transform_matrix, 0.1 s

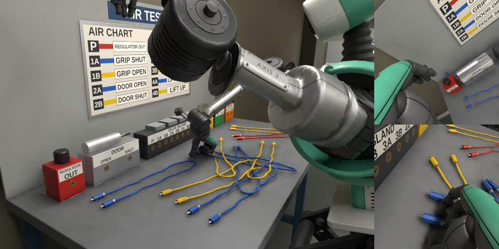R 570 -137 -1, 35 -2 -94, -8 -100 -1, 16, tips 17 25 106, 18 69 108, 6 43 74, -10 40 66, -21 39 60. L 470 239 487, 0 0 -100, -100 0 0, 96, tips 15 12 123, 21 -106 124, 4 -106 125, -13 -107 122, -28 -104 102. Base. Camera 39 727 404, 54 -80 -27, -83 -56 0
right matrix: 0.934 -0.082 0.347 0.570 -0.080 -0.997 -0.021 -0.137 0.347 -0.008 -0.938 -0.001; gripper: 0.016; thumb: 0.017 0.025 0.106; index: 0.018 0.069 0.108; middle: 0.006 0.043 0.074; ring: -0.010 0.040 0.066; little: -0.021 0.039 0.060
left matrix: 0.000 -1.000 -0.003 0.470 -1.000 0.000 0.000 0.239 0.000 0.003 -1.000 0.487; gripper: 0.096; thumb: 0.015 0.012 0.123; index: 0.021 -0.106 0.124; middle: 0.004 -0.106 0.125; ring: -0.013 -0.107 0.122; little: -0.028 -0.104 0.102
base: 0.000 0.000 0.000

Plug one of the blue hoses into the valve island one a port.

right matrix: 0.934 -0.081 0.348 0.573 -0.079 -0.997 -0.019 -0.137 0.348 -0.010 -0.937 -0.001; middle: 0.006 0.043 0.075
